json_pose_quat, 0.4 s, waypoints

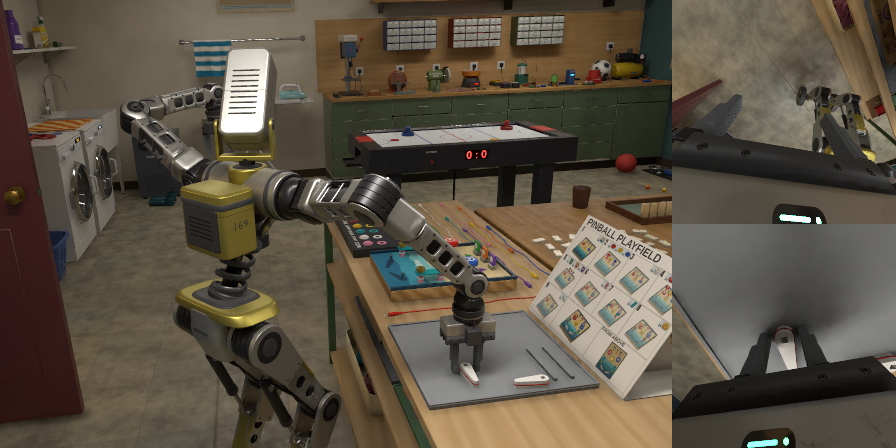R 111 -612 25, 0 0 -100, 77 -64 -1, 40. L 294 448 359, 0 0 -100, 0 -100 0, 110. Base. Camera -912 -1145 748, 71 63 -32, 65 -76 -3
{"right": {"position": [0.111, -0.612, 0.025], "rotation": [0.002, -0.906, -0.422, 0.002], "gripper": 0.040}, "left": {"position": [0.294, 0.448, 0.359], "rotation": [0.000, -1.000, 0.000, 0.000], "gripper": 0.110}, "base": [0.000, 0.000, 0.000]}

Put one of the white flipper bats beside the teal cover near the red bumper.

{"right": {"position": [0.112, -0.612, 0.028], "gripper": 0.016}}
